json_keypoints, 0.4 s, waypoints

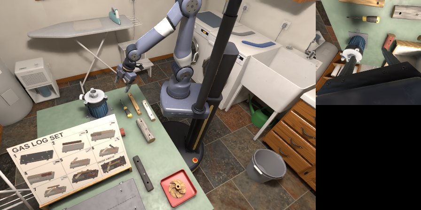R 413 106 1063, 36 11 -93, -74 63 -21, 80. Base. Camera 197 848 1724, 0 -68 -74, -100 -4 5
{"arm": {"points": [370.3, 92.6, 1174.4, 450.6, 74.0, 1073.9, 376.3, 137.3, 1052.5]}, "base": [0.0, 0.0, 0.000]}

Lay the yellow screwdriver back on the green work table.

{"arm": {"points": [370.3, 92.8, 1175.8, 450.6, 73.8, 1075.4, 377.2, 138.2, 1054.2]}}
